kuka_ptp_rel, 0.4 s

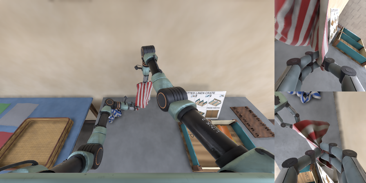R joints 67 -17 39 -7 -106 25, 666 -63 406, 0 0 -100, 98 -19 0, 0, tips 0 -6 143, 12 7 145, -12 7 145. L joints 17 -4 69 60 -74 27, 556 5 222, 22 -87 -45, -84 -40 37, 0, tips 0 7 146, 12 -5 147, -12 -4 147. Torso joints 907. Base. Head 0 48. Camera 131 0 887, 67 0 -74, 0 -100 0

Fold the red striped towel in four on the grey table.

R: PTP_REL {A1 0.34, A2 -0.01, A3 -0.54, A4 0.13, A5 0.06, A6 -4.87}
L: PTP_REL {A1 -3.17, A2 0.61, A3 7.52, A4 1.97, A5 -6.53, A6 8.26}
